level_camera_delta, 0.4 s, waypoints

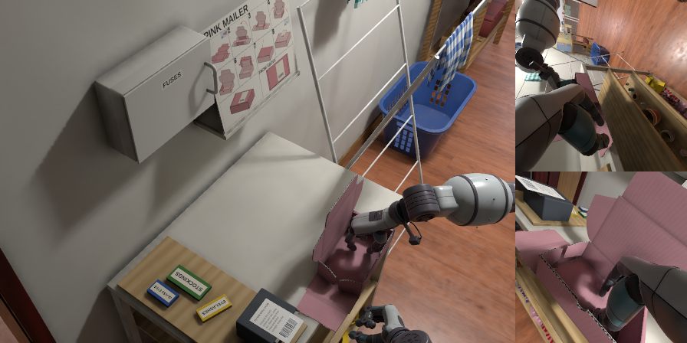R 310 1291 918, -3 100 2, -97 -3 25, 14, tips 20 33 152, 23 80 154, 9 54 88. L 263 1266 650, -66 70 28, -46 -9 -88, 8, tips 21 -38 153, 24 -78 155, 8 -54 93. Base. Camera 2094, 0 73 69, 100 0 0

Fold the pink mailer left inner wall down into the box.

R500515502501500501502t501499501i499503501m500500503 L498509501500498503501t501500501i500500500m500500500 B500500500
